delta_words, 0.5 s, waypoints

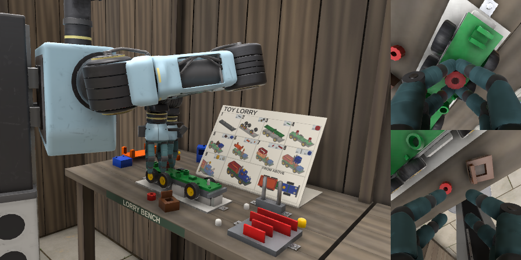R -106 278 899, 0 100 -1, 24 -1 -97, 23, tips 19 -19 131, 19 20 131, -19 20 131, -19 -20 131. L -83 304 1032, 0 100 -1, 21 1 98, 0, tips 19 5 131, 19 -6 131, -19 -7 131, -19 5 131. Base. Camera 389, 1 18 98, 100 -4 0

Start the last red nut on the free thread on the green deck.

R left 14 down 51 away 18 ccw 18 open 1t500500500i500501500m500501500r500499500 L down 1 tipaway 0t500492497i500513494m500513493r500487493 B500500500
